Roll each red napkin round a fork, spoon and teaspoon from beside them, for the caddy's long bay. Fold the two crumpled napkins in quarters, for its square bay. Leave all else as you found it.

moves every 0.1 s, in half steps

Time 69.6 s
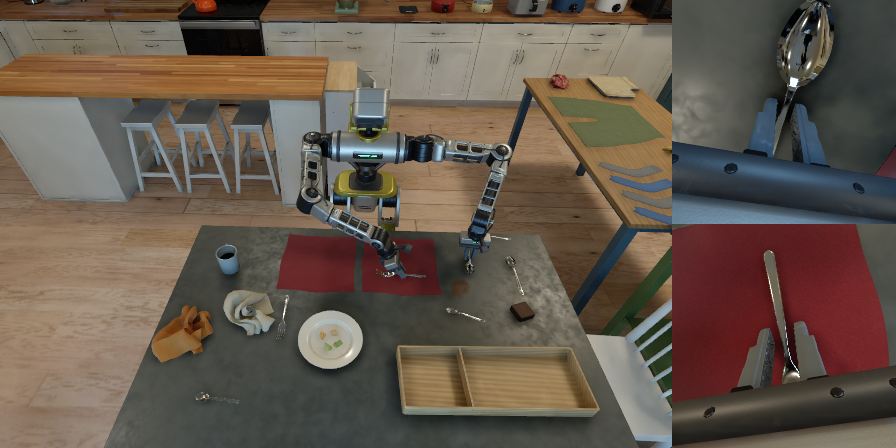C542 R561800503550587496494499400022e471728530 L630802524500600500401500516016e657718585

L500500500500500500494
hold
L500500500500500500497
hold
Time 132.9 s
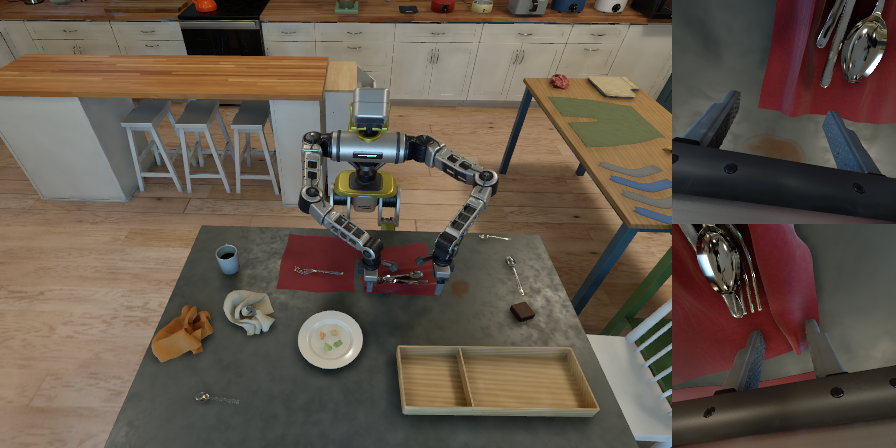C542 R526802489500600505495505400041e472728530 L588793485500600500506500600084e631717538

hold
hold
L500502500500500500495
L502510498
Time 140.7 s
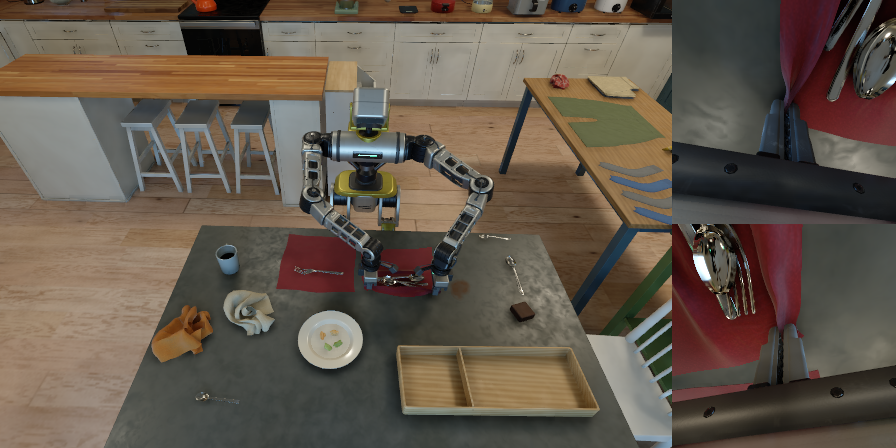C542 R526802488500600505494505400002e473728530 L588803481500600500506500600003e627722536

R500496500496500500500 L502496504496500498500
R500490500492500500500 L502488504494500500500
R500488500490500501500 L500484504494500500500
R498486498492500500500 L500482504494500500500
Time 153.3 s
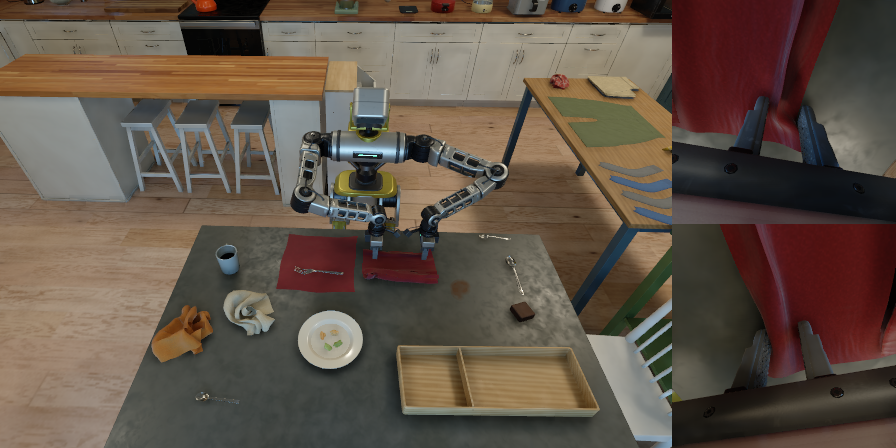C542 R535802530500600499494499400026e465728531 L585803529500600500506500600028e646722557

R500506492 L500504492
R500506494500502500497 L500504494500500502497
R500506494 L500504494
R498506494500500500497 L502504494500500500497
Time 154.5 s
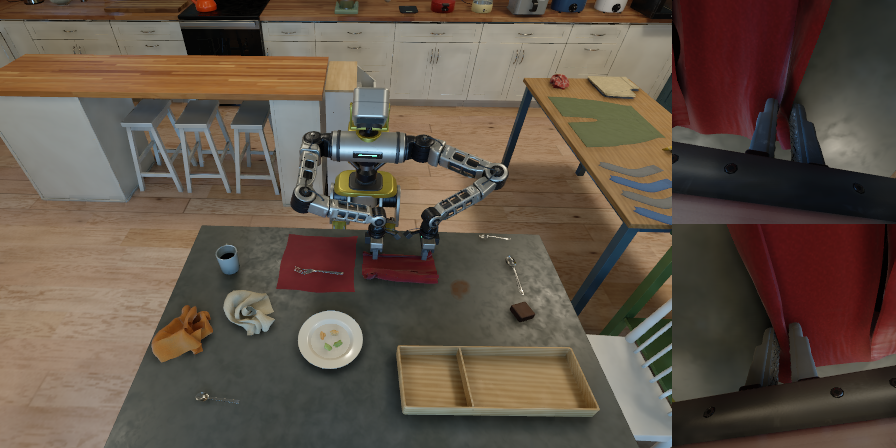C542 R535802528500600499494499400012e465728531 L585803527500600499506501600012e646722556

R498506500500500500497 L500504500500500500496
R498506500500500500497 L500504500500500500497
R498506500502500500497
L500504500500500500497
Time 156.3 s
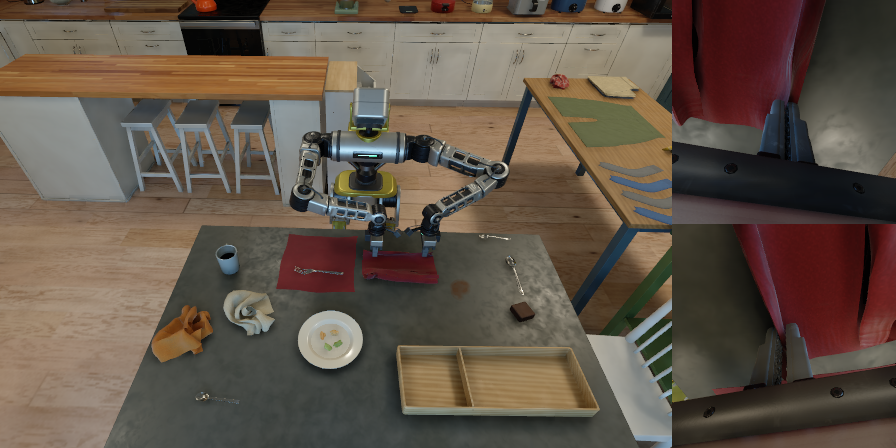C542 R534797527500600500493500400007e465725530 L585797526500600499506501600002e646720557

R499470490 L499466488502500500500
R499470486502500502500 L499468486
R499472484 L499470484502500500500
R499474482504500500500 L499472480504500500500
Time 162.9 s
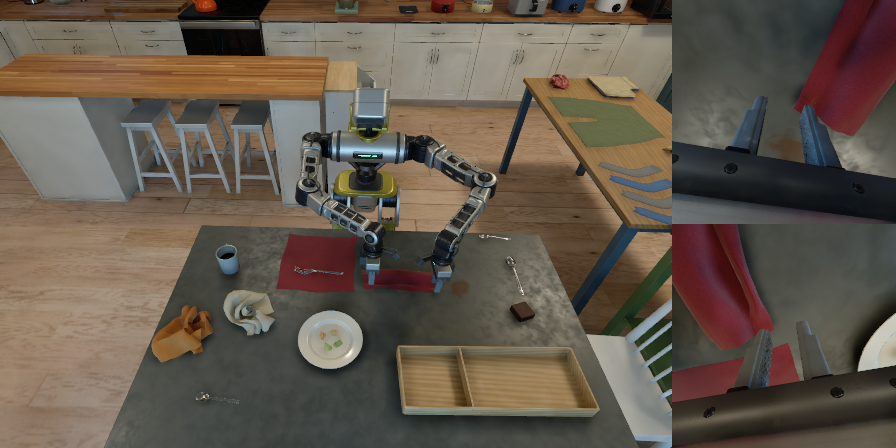C542 R527783481500600491494491401026e468717530 L585787476498600492499508600034e630718538

R432456538502500500500 L559472520496468506500
R428466540 L563478520496468508500
R426474541504500500500 L563482520496468508500e545490549
R424478541 L565486522496468506500e541490550
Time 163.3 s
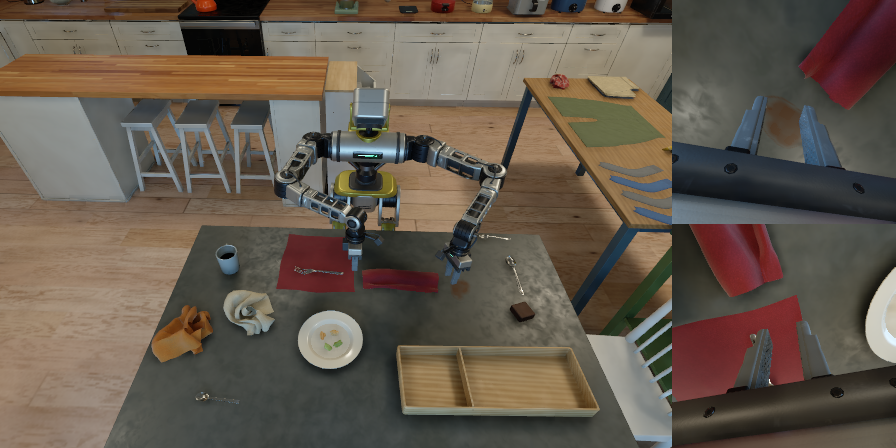C542 R510774491500600492494492401026e449711533 L601781481495599488471510595034e641716549

R424480543 L567490522496468506500e539496552
R425484545504500502500 L567492522496468508500e537502554
R422486543 L567492522496468508500e533502554
R420488543 L569494522496468506500e529502552
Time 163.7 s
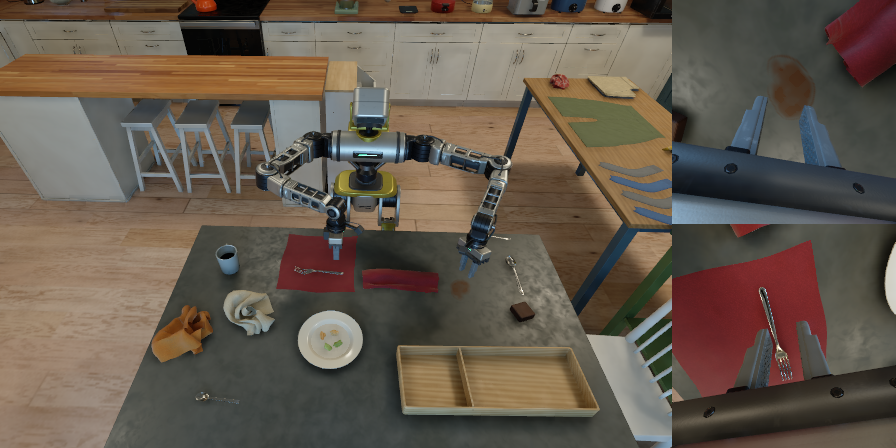C542 R493770501500600494494494400026e432709542 L616779486492598483448510585034e649716561

R423490545504500500500 L569494520494468506500e527502552
R423492545 L569496522494470506500e523502551
R422494543 L569500522496470506500e519502549
R422496543504500502500 L569502522496468506500e515502545
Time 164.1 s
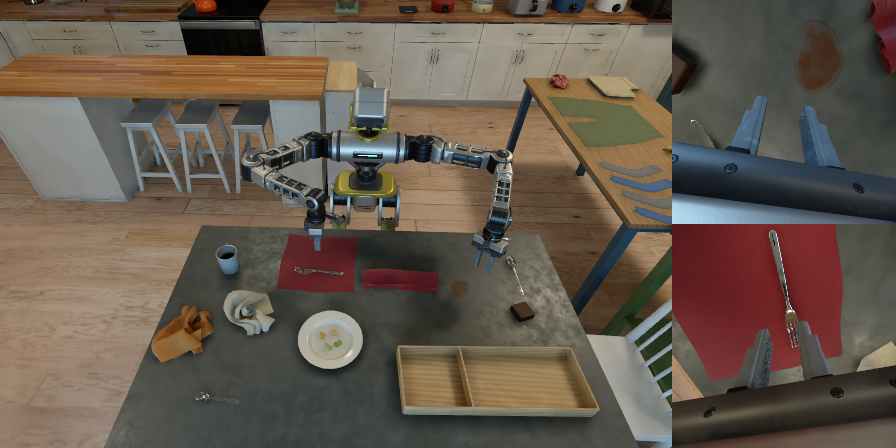C542 R476768511500600495494495400026e417709555 L631778491492597478428510569034e654716572

R422496543 L569504522496468506500
R422498543502500500500 L569506522496468508500
R422500543502500500500 L569506522496468508500
R424500543 L567510522496468506500
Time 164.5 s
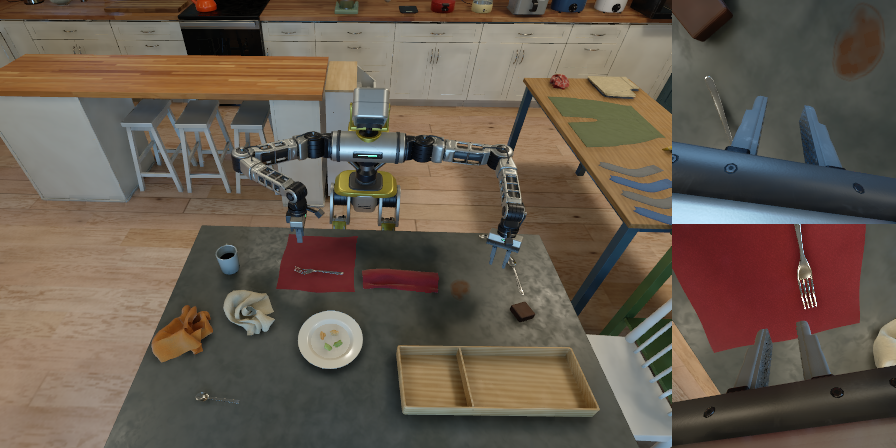C542 R461767519500600496494497400026e405711571 L645779495492596474415507552034e656717581

R426502543504500500500 L567514522496468506500
R428504540 L565516520496468506500
R432506538 L563520520496468506500
R436508536502500502500 L559528518494468506500
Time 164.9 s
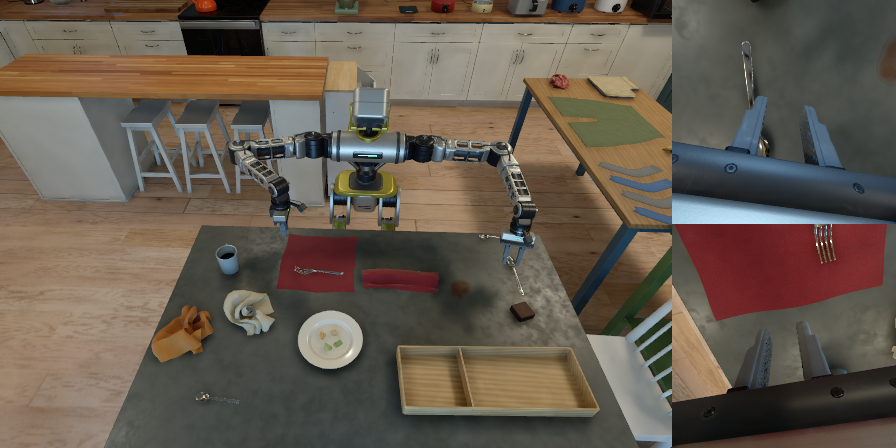C542 R445768529501600498494498400026e399713589 L659782499494595469404504529034e657717587

R442508534 L553536517496470506500
R459510523 L537538512498480504500
R477510511 L520536507498490502500
R490506505 L508522502
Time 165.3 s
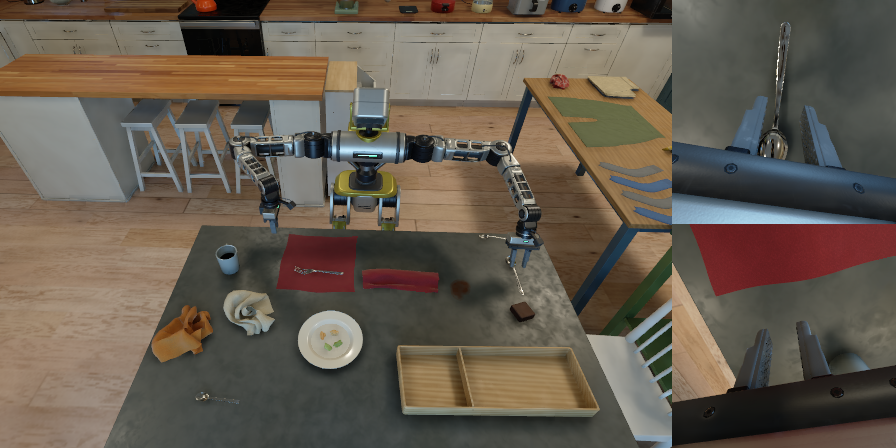C542 R434770535500600499494499400026e398715598 L669790503496594466401500511034e657717588

L502508500500498500500
hold
hold
L500512498500496500500
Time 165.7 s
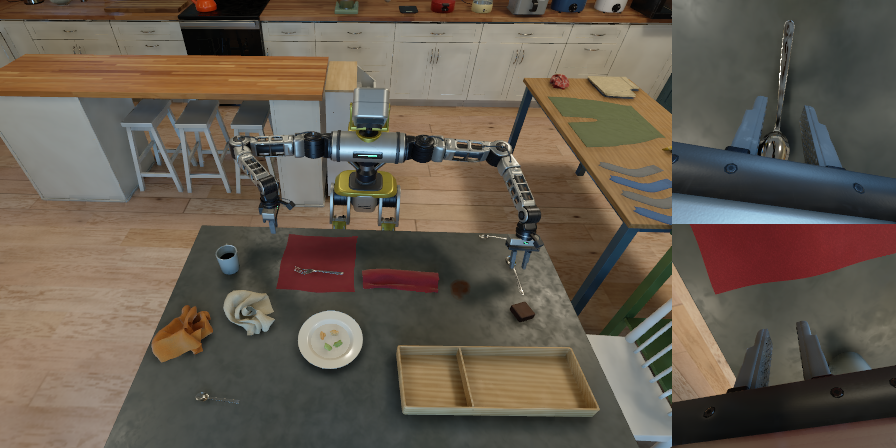C542 R433770535500600499494499400026e398715599 L670792503497594466400500509034e657717588

L502524496500492500500
L504528496500492500500
L504526496500492500500
L502522498500494500500
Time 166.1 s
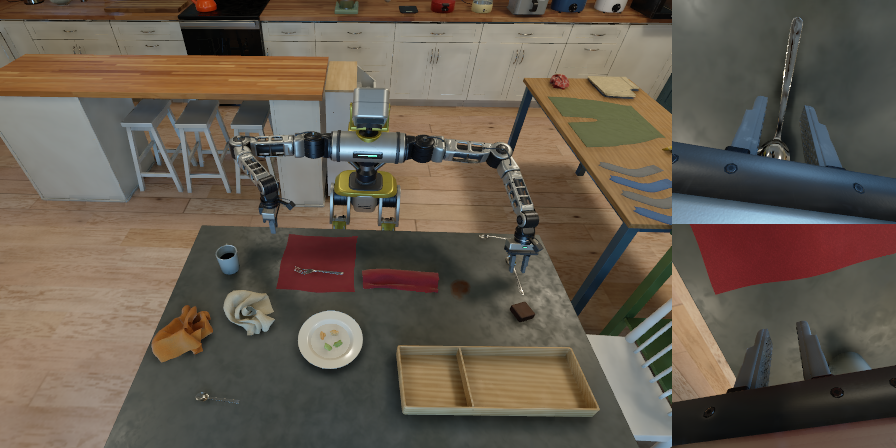C542 R434770535500600499494499400026e398715599 L670797502499594466400500503034e657718585

L500520500
L500518500
L500514500
L500508500
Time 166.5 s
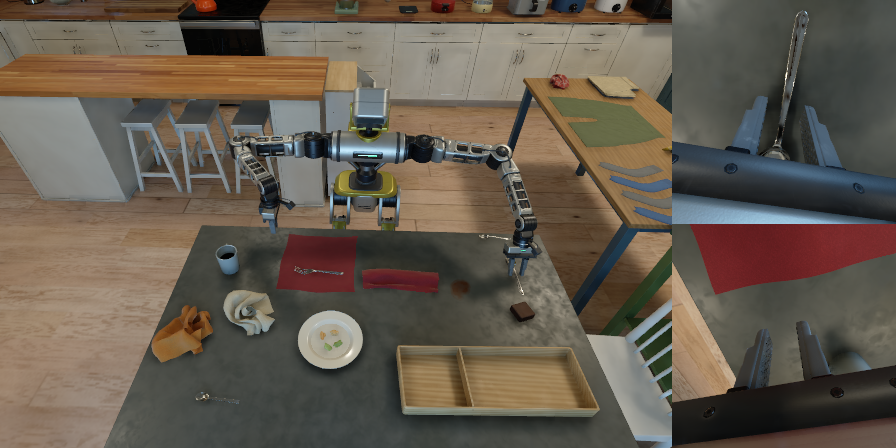C542 R434770535500600499494499400026e398715599 L670801501499594466400500502034e657719584

L500504500
hold
L500500500
L500500500500500500494
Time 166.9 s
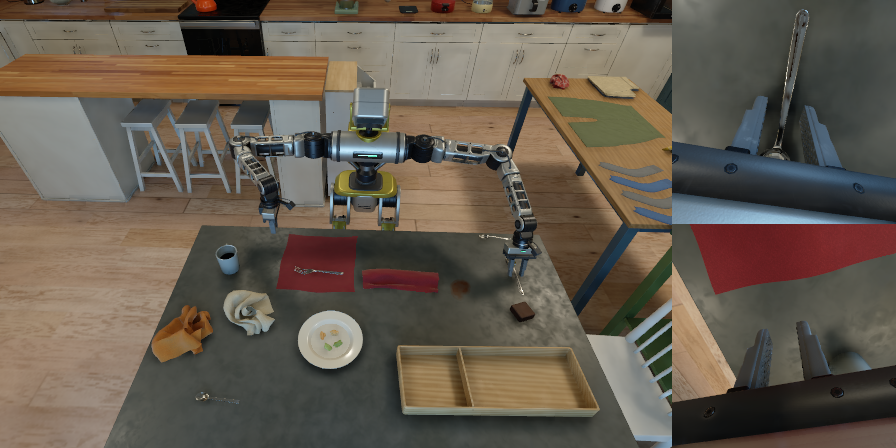C542 R434770535500600499494499400026e398715599 L670802501499594466400500502034e657719584

hold
hold
L500500500500500500494
hold
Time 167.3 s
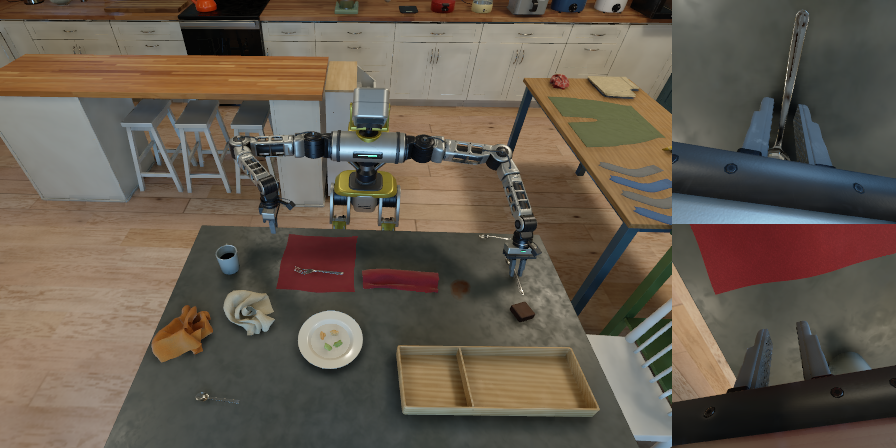C542 R434770535500600499494499400026e398715599 L670802501499594466400500502022e657719584

L500500500500500500494
hold
L500500500500500500494
hold
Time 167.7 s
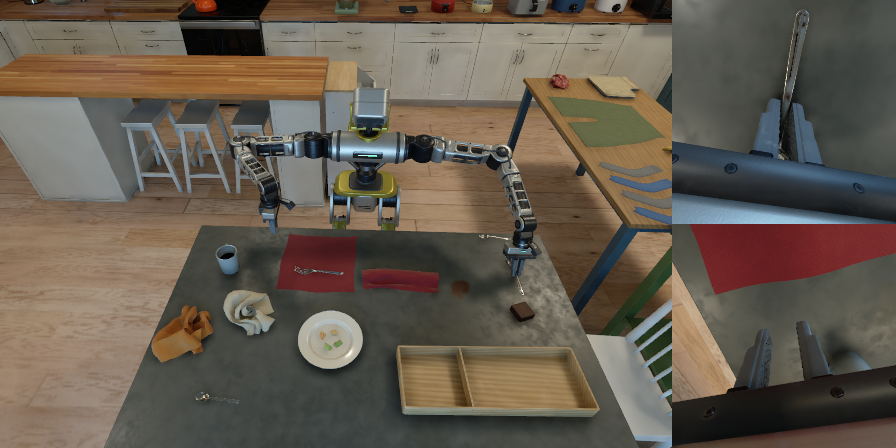C542 R434770535500600499494499400026e398715599 L670802501499594466400500502010e657719584

L500500500500500500497
hold
L500500500500500500497
hold
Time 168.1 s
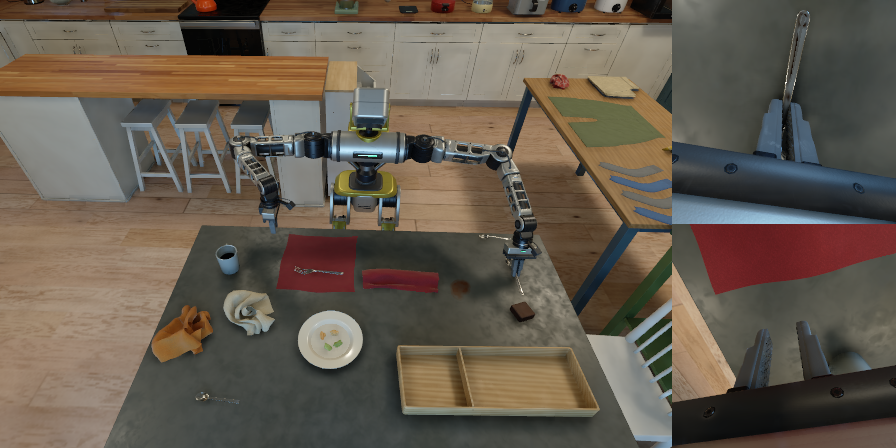C542 R434770535500600499494499400026e398715599 L670802501499594466400500502006e657719584

hold
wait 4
L494478500
L482458501
L454444501500506500500
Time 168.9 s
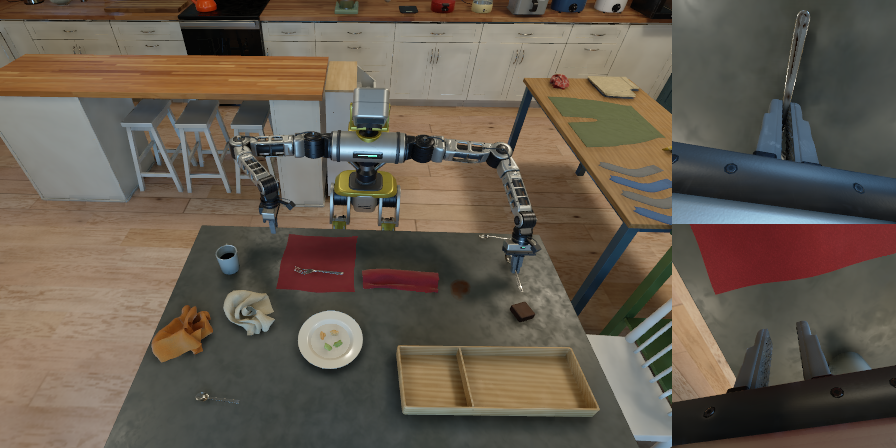C542 R434770535500600499494499400026e398715599 L667796502499594466400500503006e657718586

L428442502500514500500
L412448503500522500500
L404460504500528500500
L400468504500530500500
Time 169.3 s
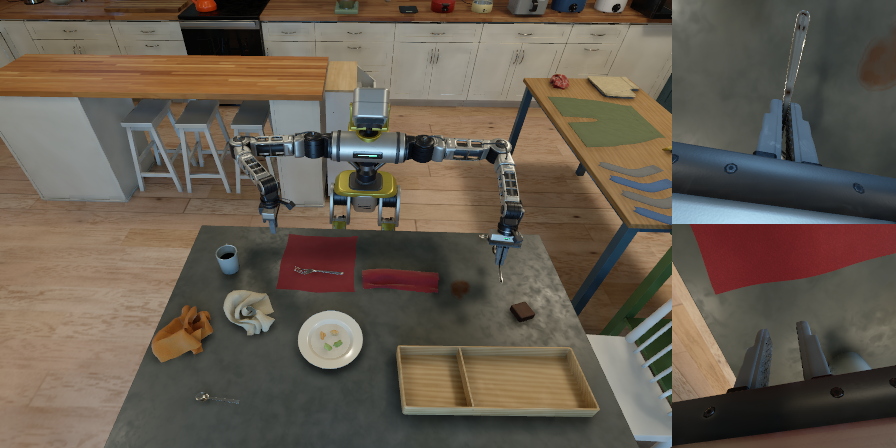C542 R434770535500600499494499400026e398715599 L648785503493594466402500520006e658716591

L398472502500530500500
L398478504500530500500
L396482504500532500500
L396484504502532502500
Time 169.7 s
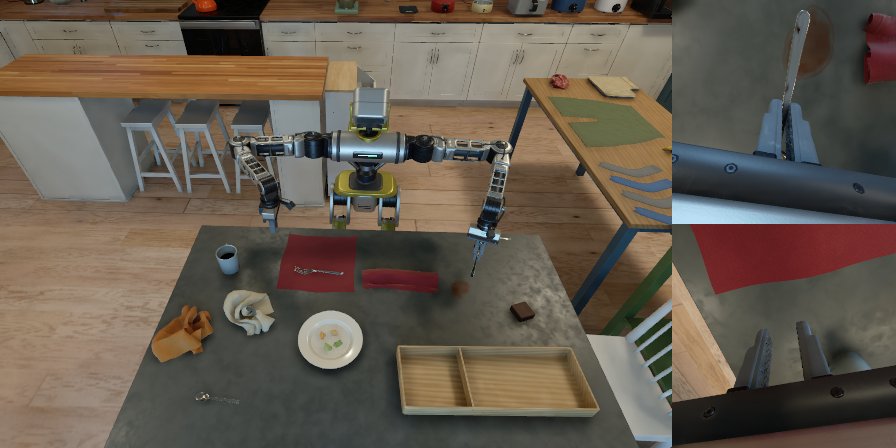C542 R434770535500600499494499400026e398715599 L625780504486594469410501543006e657716588

L396486504502530502500
L396488504500530500500
Re500502500 L396488506500530500500e491498452
L396490506500530500500e489496445
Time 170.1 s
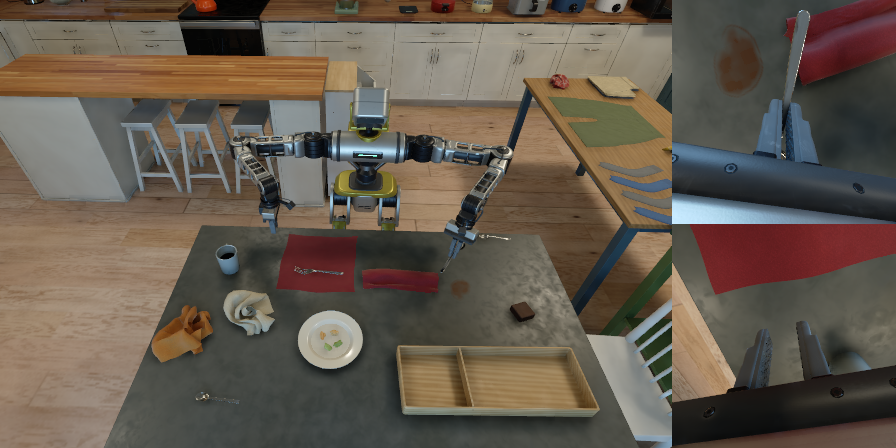C542 R434770535500600499494499400026e398715599 L602777505479594473422501562006e656717579

L396490504500530500500e484494437
L396494504500530502500e480496433
L396494504500530502500e474498429
L396496506500530500500e465498424
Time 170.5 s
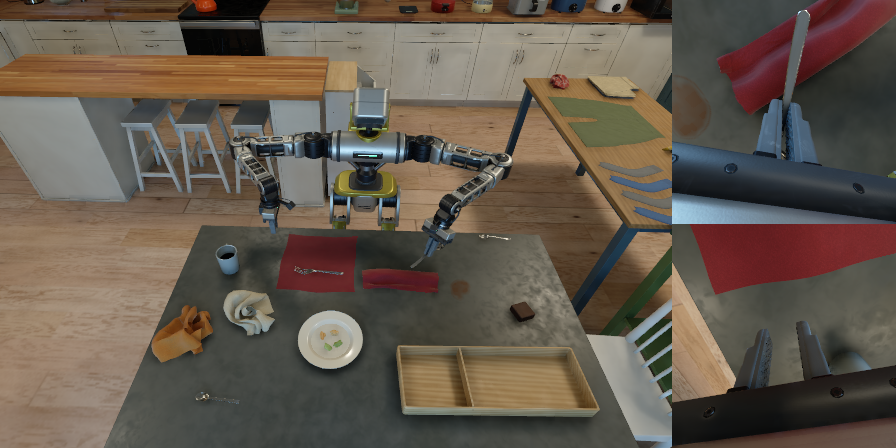C542 R434770535500600499494499400026e398716599 L582776506474594478436500577006e651716564

L396496506500530500500e457496424
L396498506500530500500e451496423
L396500506500528500500e443498423
L396500504500528502500e437498428
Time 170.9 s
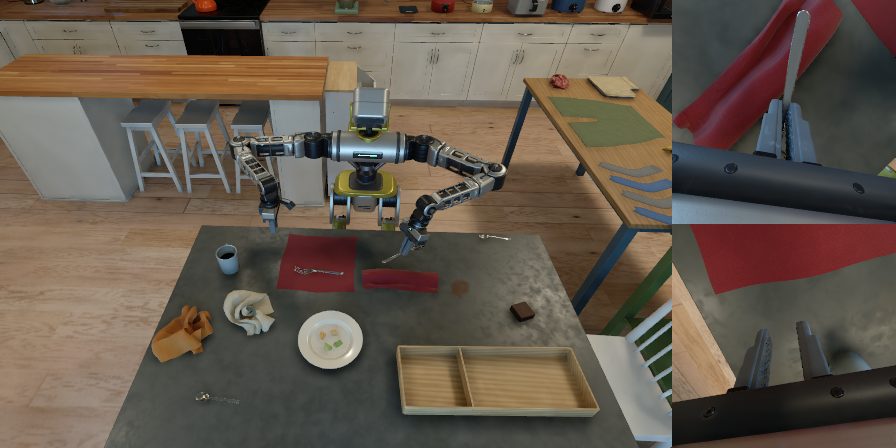C542 R434770535500600499494499400026e398716599 L556776508470594485457500590006e639715547

L396500504500528502500
L396502506500528500500
L398504506500526500500
L398506506500526500500
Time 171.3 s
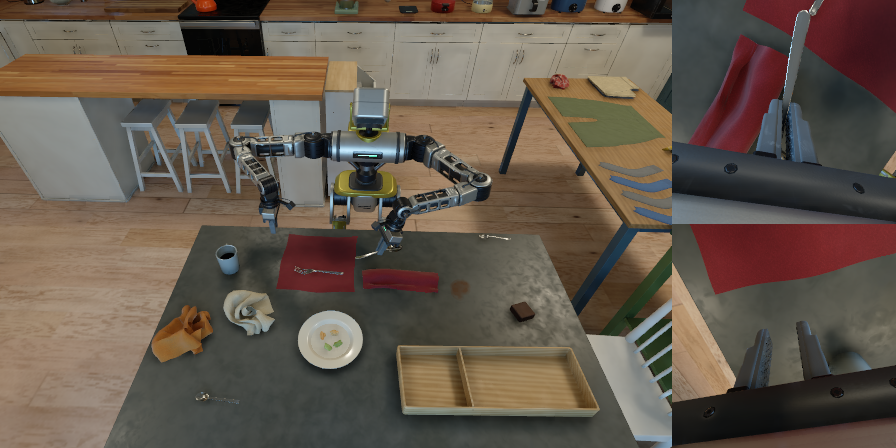C542 R434770535500600499494499400026e398716599 L533777509467594492477500597006e623716533

L398508506500526500500e413502453
L398510506500524502500
L398510506500524502500
L398514506498522500500
